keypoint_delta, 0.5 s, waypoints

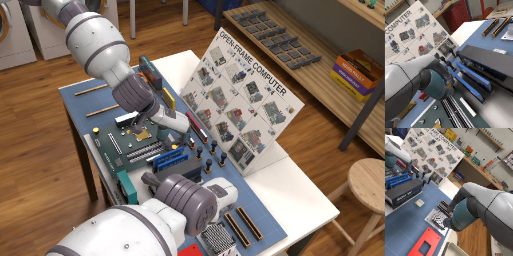R 100 743 384, 0 100 0, 73 0 68, 10, tips 21 36 154, 24 79 155, 9 54 93. L 7 875 695, -1 100 1, -98 0 -19, 3, tips 23 -47 153, 36 -73 155, 8 -67 153. Camera 926, 6 75 66, 100 -8 0

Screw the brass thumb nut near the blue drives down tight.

R500500500504500504497500498t500500500i500499500m500500499 L502501500496500500505500502t500503501i501497500m500498501
